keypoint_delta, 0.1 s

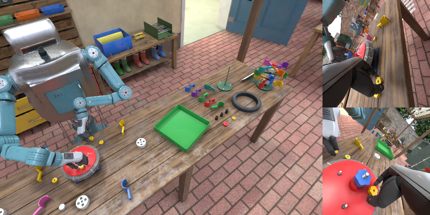R -447 835 408, 0 100 0, 92 0 40, 20, tips 15 22 124, 15 71 125, 7 43 74. L -479 899 622, 34 94 -5, 16 -1 99, 9, tips 16 -33 124, 16 -69 125, 6 -45 63. Base. Camera 946, -3 72 69, 100 4 0

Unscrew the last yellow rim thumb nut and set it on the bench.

R500503500507500503493500497t501504499i500496500m499500500 L500520500499500490501500508t501487496i501510498m500500500 B500500500
